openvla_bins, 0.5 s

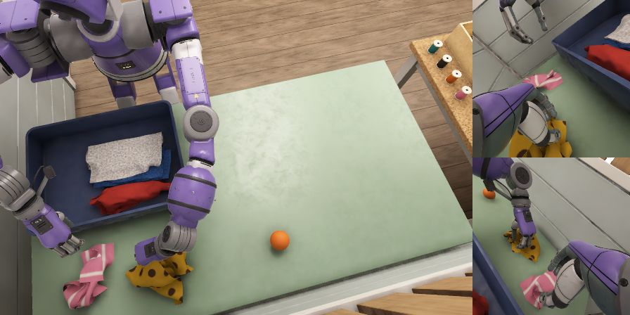R -438 205 849, 0 37 93, 58 76 -30, 42, tips 15 18 124, 21 75 125, 4 75 125, -12 76 122. L -247 283 955, -1 37 93, 96 -26 11, 23, tips 15 -28 124, 23 -66 125, 6 -66 125, -10 -40 66. Base. Camera 1040, 1 -37 -93

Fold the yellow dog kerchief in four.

128 128 128 128 128 128 113 128 128 128 128 128 128 128 128 128 128 128 128 129 139 150 128 128 128 62 128 128 128 128 128 128 128 128 128 128 128 128 128 128 128
